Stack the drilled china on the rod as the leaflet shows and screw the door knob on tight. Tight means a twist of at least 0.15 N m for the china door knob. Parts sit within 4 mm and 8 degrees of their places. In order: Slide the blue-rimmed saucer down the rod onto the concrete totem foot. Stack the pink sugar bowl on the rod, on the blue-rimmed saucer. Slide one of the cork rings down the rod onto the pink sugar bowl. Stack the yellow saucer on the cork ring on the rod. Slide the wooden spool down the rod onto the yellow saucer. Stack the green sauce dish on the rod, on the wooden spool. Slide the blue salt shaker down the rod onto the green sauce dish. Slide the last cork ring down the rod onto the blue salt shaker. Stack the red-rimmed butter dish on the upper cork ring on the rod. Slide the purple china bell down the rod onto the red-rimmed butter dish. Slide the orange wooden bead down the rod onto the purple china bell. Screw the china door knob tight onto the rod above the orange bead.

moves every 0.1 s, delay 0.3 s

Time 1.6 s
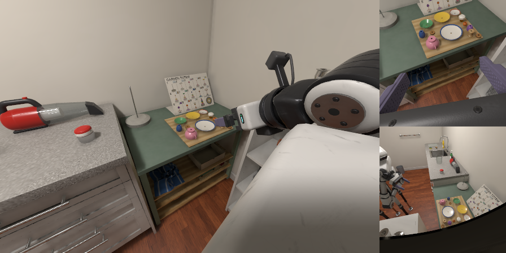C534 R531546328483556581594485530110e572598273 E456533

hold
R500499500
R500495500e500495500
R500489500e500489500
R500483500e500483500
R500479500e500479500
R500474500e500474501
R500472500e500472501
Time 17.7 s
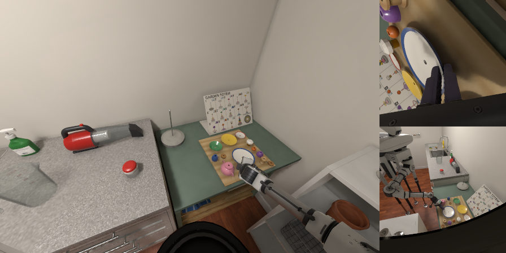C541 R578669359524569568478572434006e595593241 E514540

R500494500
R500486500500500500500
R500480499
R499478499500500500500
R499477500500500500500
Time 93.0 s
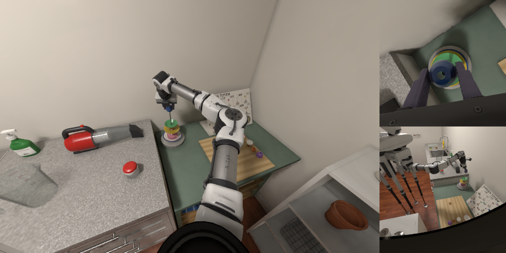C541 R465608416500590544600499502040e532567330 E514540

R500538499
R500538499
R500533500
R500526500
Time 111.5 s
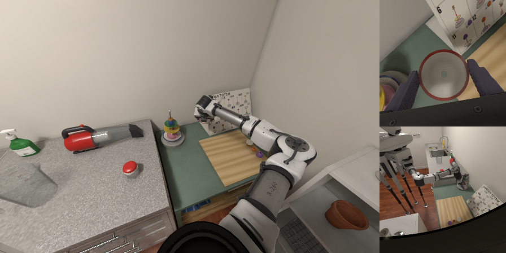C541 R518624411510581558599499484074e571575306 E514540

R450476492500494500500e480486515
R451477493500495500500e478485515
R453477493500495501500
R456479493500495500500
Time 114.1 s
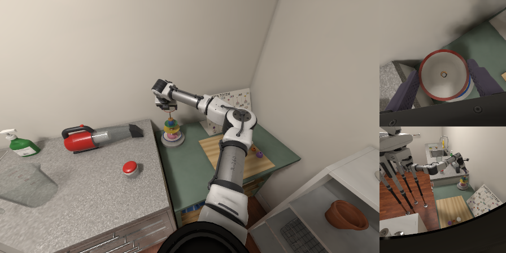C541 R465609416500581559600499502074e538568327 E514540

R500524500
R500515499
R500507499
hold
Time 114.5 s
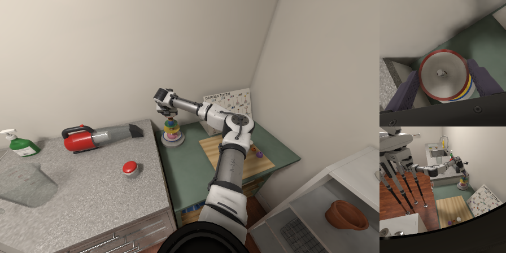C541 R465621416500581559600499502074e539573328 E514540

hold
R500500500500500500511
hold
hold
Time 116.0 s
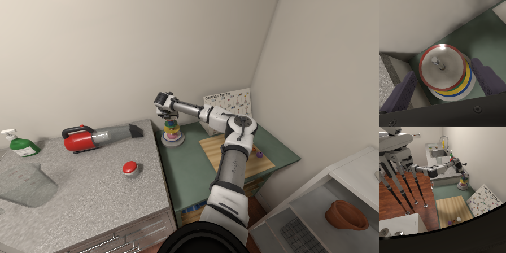C541 R467620411500581559600499502085e543571326 E514540

R555503489499503500500e539499473
R555504489498503500500e536499472
R554505489498503501500
R554506489
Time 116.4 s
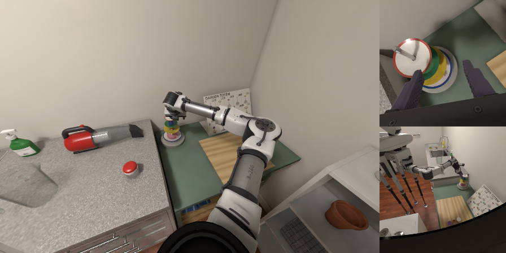C541 R485618404502581558600499498058e558570317 E514540

R554507489499502500500
R554508490498503500500e526502470
R553510490498503500500
R554511489498503500500
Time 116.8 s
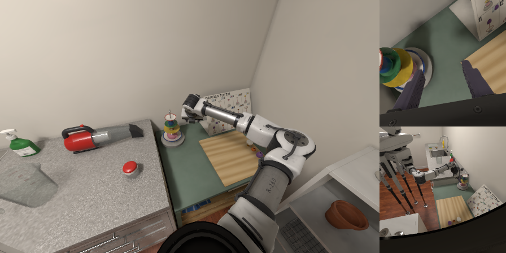C541 R504620401503582556600500496058e569571308 E514540

R553512489499503500500
R553513489499503500500
R553515490499503500500e516506471
R553515490498503500500
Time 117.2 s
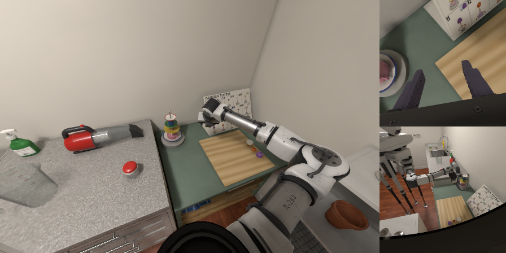C541 R527624397505584554600500491058e579573295 E514540

R552516489498503500500
R551518489499503500500
R551519490499503500500
R551520490499503500500e508510479
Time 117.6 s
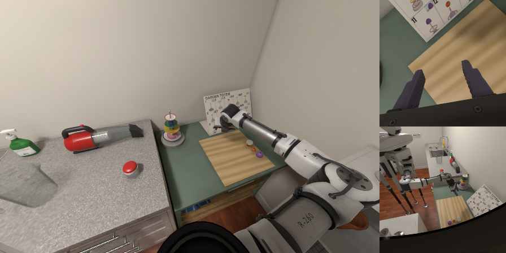C541 R549630393507585552599499487058e586576283 E514540

R551521490499503500500e506507482
R550522490499502500500
R549523489499502500500
R549524490499503500500
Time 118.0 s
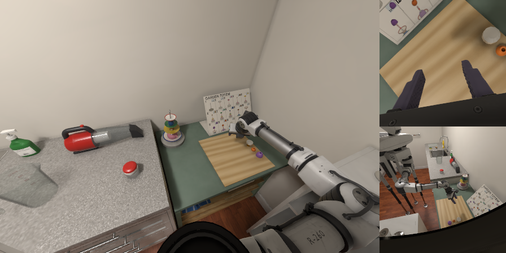C541 R572639389509586550599499483058e591582272 E514540

R548525490499503500500
R547526490499503500500e501512494
R546525491499502500500
R542523491499502500500
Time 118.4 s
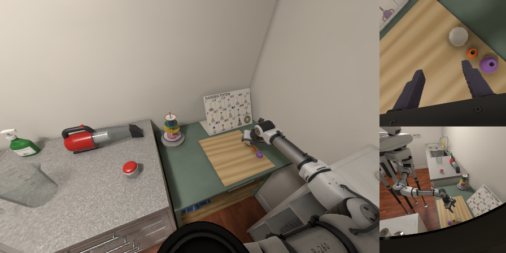C541 R593649385510587548598500480058e592588266 E514540

R533518493499502500500
R523513495
R512506498
R504502499
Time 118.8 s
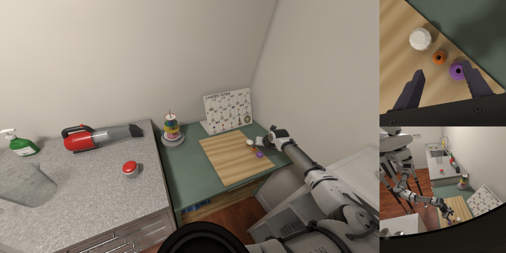C541 R610658382511588547597500477058e592593265 E514540

hold
hold
R500506500
R500513500
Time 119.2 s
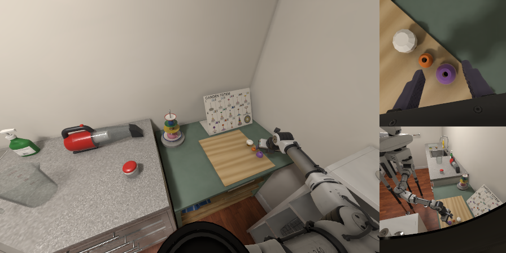C541 R613659382512588546597499477058e592594265 E514540

R500518500
R500518500e498506503
R500517500
R499514500500500500460
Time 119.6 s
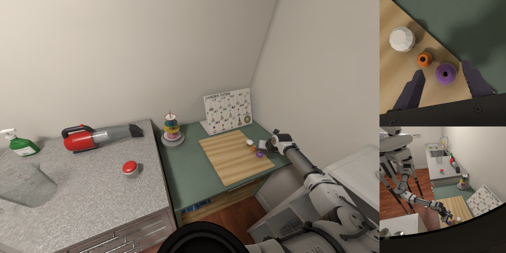C541 R613664381512588546597499477058e592597266 E514540

R499510500500500500460
R500505500500500499460
hold
R500500500500500500460
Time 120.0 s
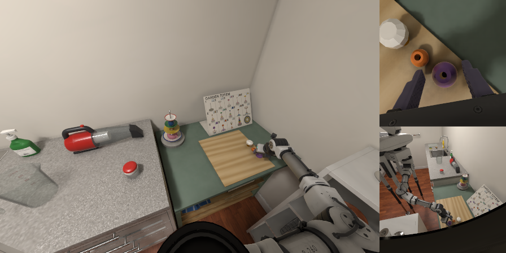C541 R612670381512588546597499477058e591600266 E514540

R500500500500500501460
R500500500500500500490
R500500500500500500490
R500500500500500500490
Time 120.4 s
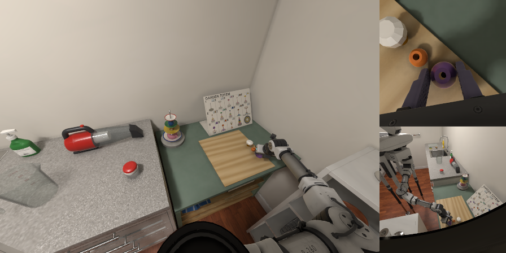C541 R613671381512588546597499477041e591600266 E514540

hold
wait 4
R500491500
R499481500
R494471501
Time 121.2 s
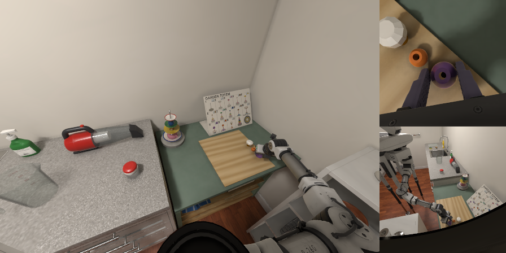C541 R613671381512588546597499477041e591600266 E514540

R486466504
R471469507500499500500e503479501
R458475510500497500500
R451479511
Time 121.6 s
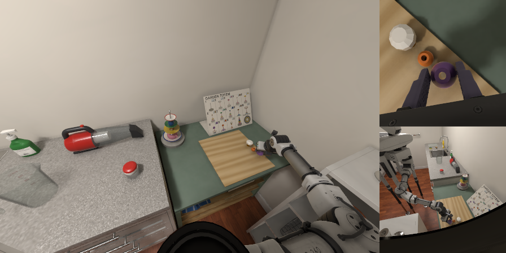C541 R611663382512588547597499477041e592597265 E514540

R450479512500497500500
R449479511499497500500e497487515
R449480512500497501500e496486517
R450480512500497501500e496484516
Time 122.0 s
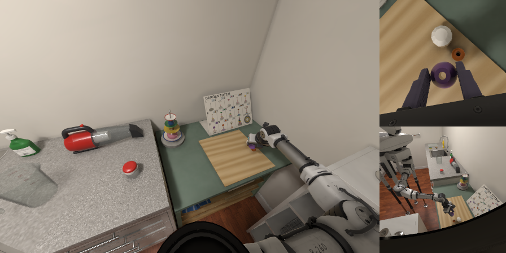C541 R591651386511588547598499480041e592588268 E514540

R450480511500497500500
R449480511500497500500
R449478512500497500500
R450480511
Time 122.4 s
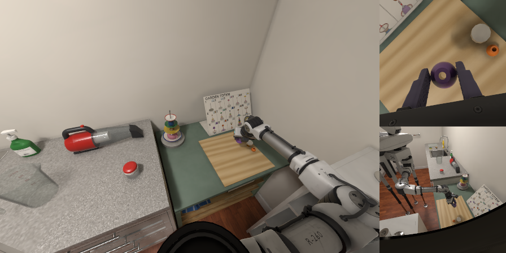C541 R570642390509588547599499484041e590582275 E514540

R450480511500497500500e488486526
R450480512500497500500e487486526
R449479512500497500500e484488529
R449480511500497500500e483490528
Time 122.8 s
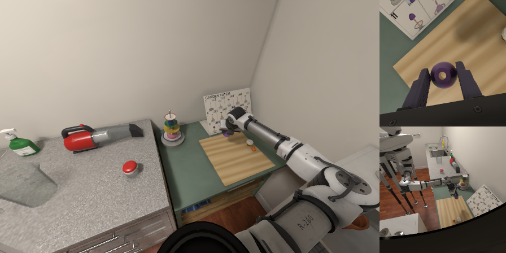C541 R549634394507588548599499487041e586578284 E514540

R450480511500497500500e481488528
R450479511500497500500e479486528
R450480511e476486529
R450479512500498501500
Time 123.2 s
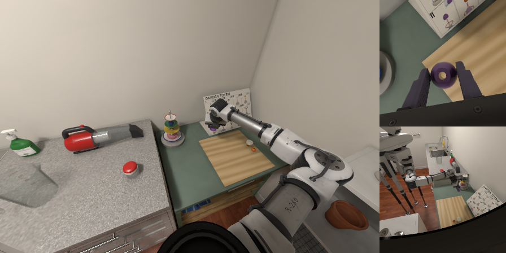C541 R528626398505588548600498492041e579573296 E514540

R450480512500497501500
R450480511500497500500
R449480511500497500500e468488527
R449479512501497500500e466486525
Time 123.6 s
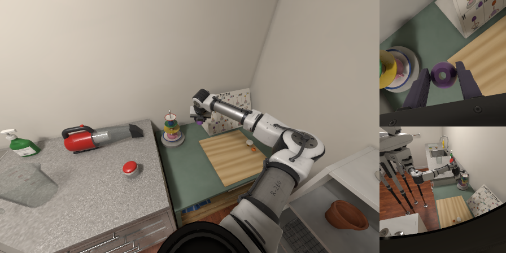C541 R510618402504588548600499494041e571569305 E514540

R450479512501497500500e464488524
R452481510500497500500e464491522
R456482510e465490519
R465486508500498500500e472493514
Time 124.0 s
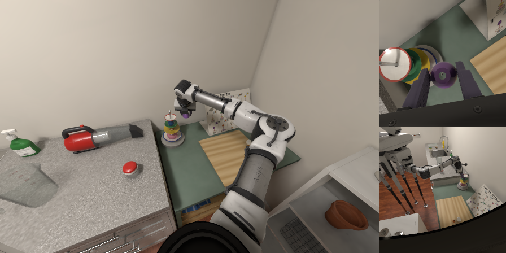C541 R486609407501587548600499499041e554563318 E514540

R475490505
R488494502
hold
R500500500
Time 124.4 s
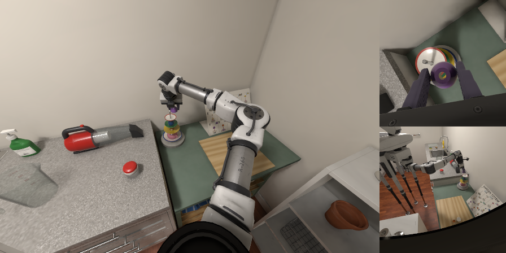C541 R471603410500588548600499502041e542561324 E514540

hold
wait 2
R497501505
R493502511
R489504516
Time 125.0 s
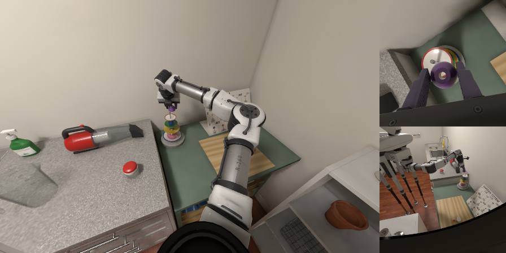C541 R470602410500588548600499502041e541561325 E514540

R488505516500499499500
R492507512
R496508506
R499508502
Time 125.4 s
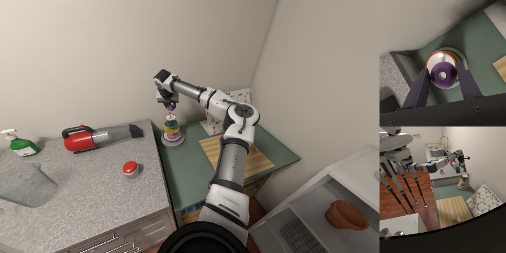C541 R468603414500588548600499502041e537562327 E514540

R500507501
R500507500
R500509500
R500516500
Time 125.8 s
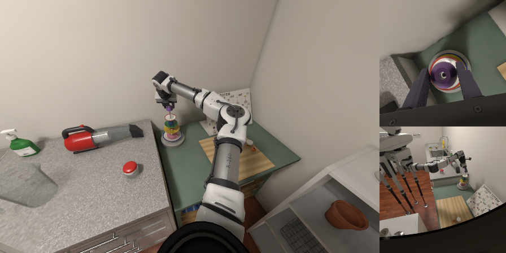C541 R465606417500588548600498503041e533564329 E514540

R500523500e503509500
R500528500e502509501
R500527500
R500522500
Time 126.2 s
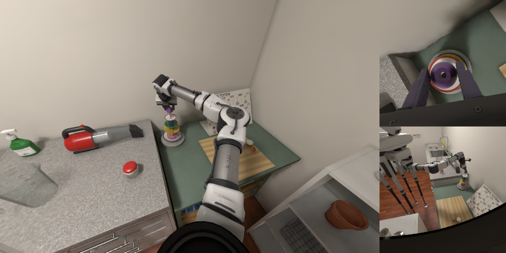C541 R465612417500588548600498503041e534567329 E514540

R500514500
R500506499
hold
hold
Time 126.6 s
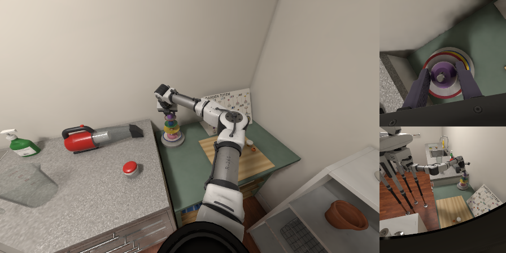C541 R465621417500588548600498503041e534570329 E514540

hold
R500501500500500500510
R500501500500500500506
hold
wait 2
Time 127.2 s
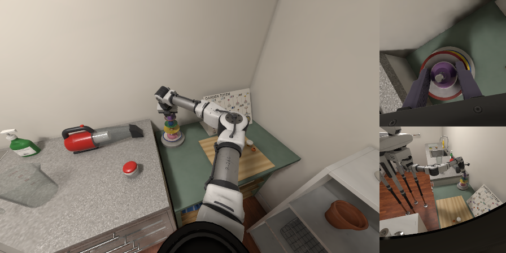C541 R465623417500587549600498503041e535571329 E514540

hold
R500492494
R502483488
R510479482500501500500
R520483480
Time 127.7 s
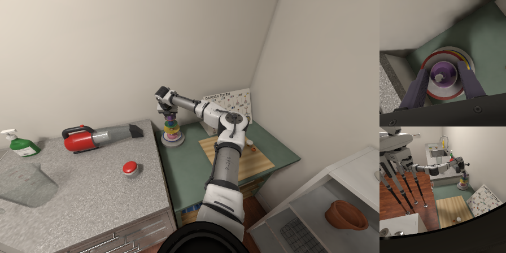C541 R465623417500588548600498503046e535571329 E514540

R535497484499502500500e531494484
R547511489498503501500e536502481
R553518492498504501500e537507479
R554519491498504500500e535508478
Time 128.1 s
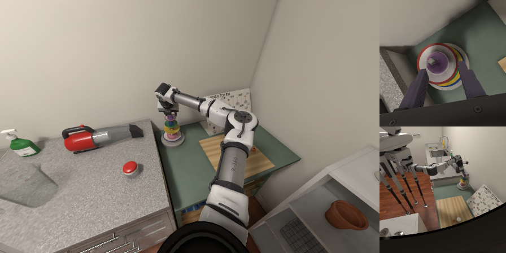C541 R471616409501587549600498502047e545567324 E514540

R553519491499503500500e533508477
R553519491499503500500
R553518492498504500500
R553518492498504500500
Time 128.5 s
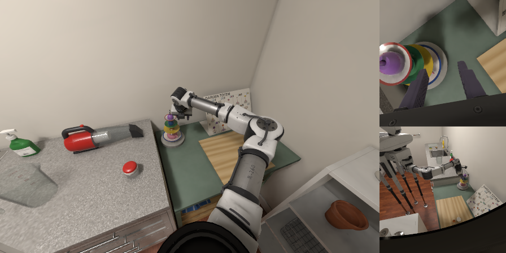C541 R493622406503589546600499496047e560570315 E514540

R553519492499503500500e525508475
R554519491499503500500
R554518491498504501500
R553518491498504501500
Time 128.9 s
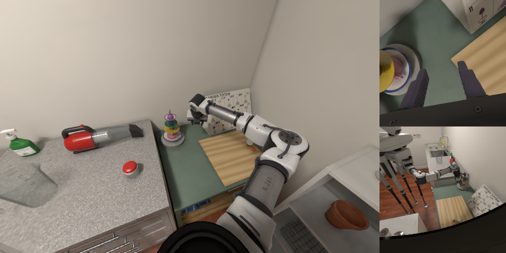C541 R512629404504589544600499492047e568573308 E514540

R553519492499504500500e517508476
R553519491499503500500
R553518491499503500500
R554518491498504500500
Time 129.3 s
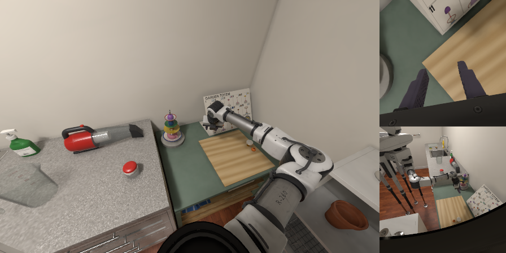C541 R537638400506591542599500487047e580579295 E514540

R553519492498504500500e509509483
R553518492499504500500e508507484
R553518491499503500500e507508485
R553519491499503500500
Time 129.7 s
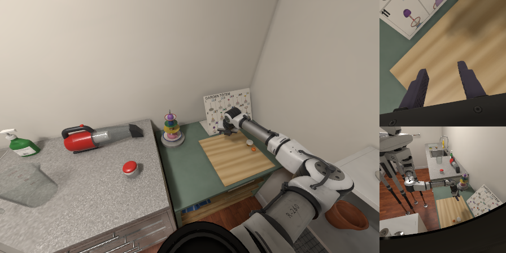C541 R559645397508591540598499482047e585583287 E514540

R553519491499504500500
R552519491499504500500
R552517492499503500500e501510497
R548516492499503500500e500509499
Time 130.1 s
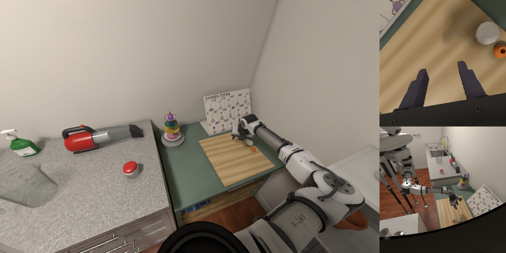C541 R581653394509592538597499477047e587588282 E514540

R537512494499503500500e499507500
R525509496e499505501
R513504498
hold
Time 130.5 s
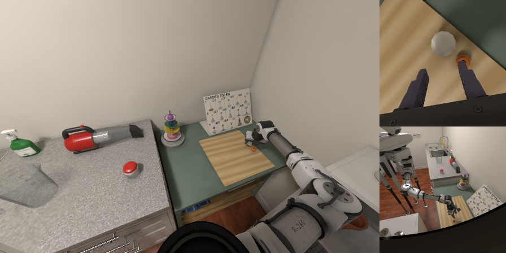C541 R601660391510593536596500473047e587592281 E514540

hold
hold
R500510501
R500520501
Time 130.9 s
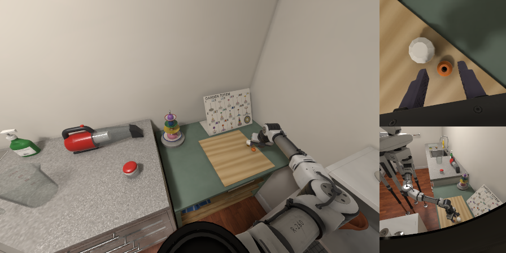C541 R606662390511593535596500472047e587593281 E514540

R499525500
R499521500500500499460
R500514500500500499460
R500507500500500500460
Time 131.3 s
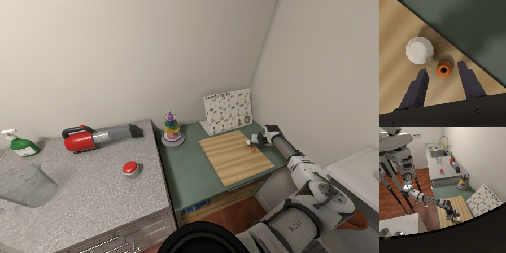C541 R606667391511593535596499472047e586596282 E514540

R500502500500500500463
hold
hold
hold
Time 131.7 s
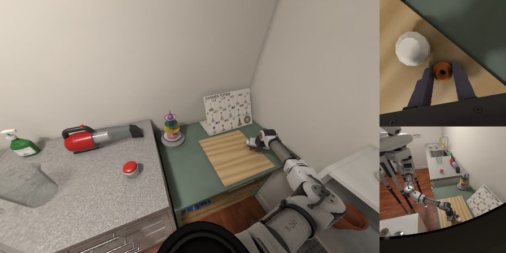C541 R606672391511593535596499472028e586598282 E514540

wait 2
R500491500
R499481500
R493470501e504483496
R483466503e504479498
R469468506500498500500e503479500
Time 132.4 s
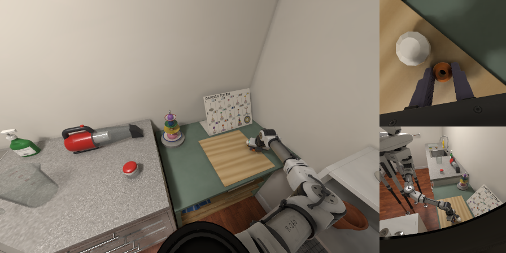C541 R606670391512593535596499472028e586597281 E514540

R456474508500497501500e501483502
R449477509499496501500e498485507
R448478509499496500500e496485510
R448478509500496500500
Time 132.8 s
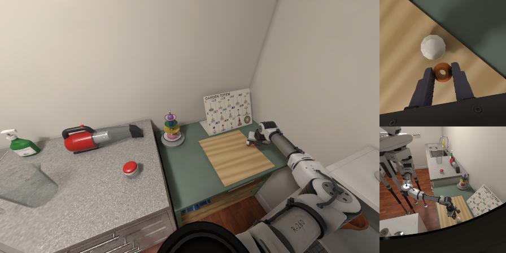C541 R597657392511593536596499473028e587588281 E514540

R447479508500497500500
R448479509500497500500
R448478509500496500500
R448479509500496501500e489485520
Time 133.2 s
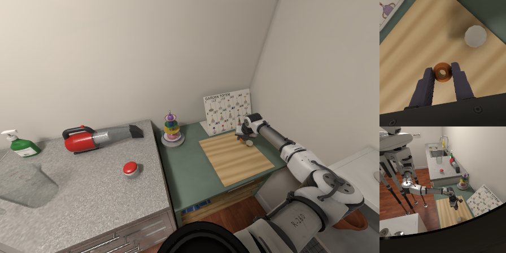C541 R575649395509593536598499478028e586584286 E514540

R447478509500496501500e488482519
R448478509500497500500e485485523
R448478509500497500500e484486522
R448478509500497500500
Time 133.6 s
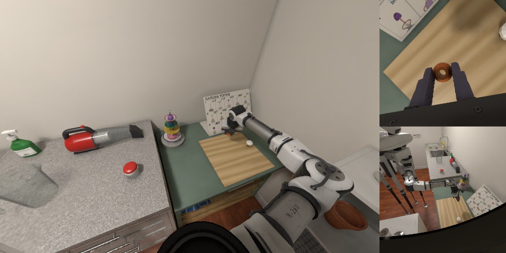C541 R554640398507593536599499483028e581578293 E514540

R448478509500496500500
R448478509500496500500
R448479509500496500500e477487523
R448479508500496500500e474485524
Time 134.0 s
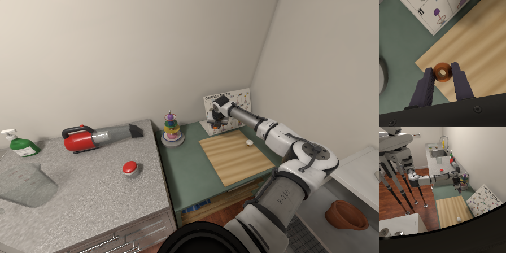C541 R535631401506593537599499487028e576573300 E514540

R448478509500497500500e472487524
R448478509500497501500e470490524
R448478509500497501500e468490523
R448478509500496500500e466489522
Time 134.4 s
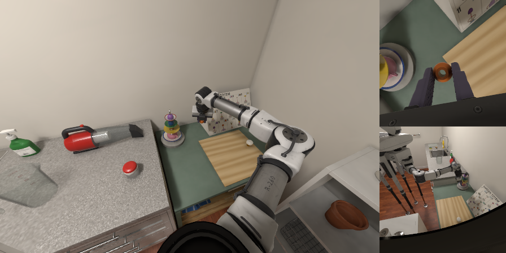C541 R513622404504593537600498492028e566568310 E514540

R448478509500496500500e464489521
R450479508500497500500
R454481508501497500500
R463485506
